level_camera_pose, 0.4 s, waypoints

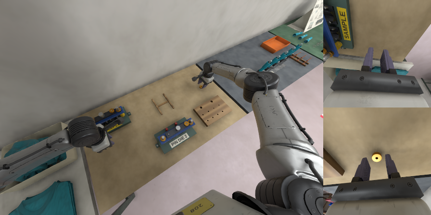R 319 664 553, 0 100 0, -50 0 86, 40. L -245 511 90, 0 100 0, 51 0 -86, 21. Base. Head -24 62. Camera 707, 0 89 46, 100 0 0
R580666388500600500450500586040 L439628273500600500551500414021 B500500500 E500500

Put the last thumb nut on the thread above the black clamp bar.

R580672388500600500450500586043 L439628272
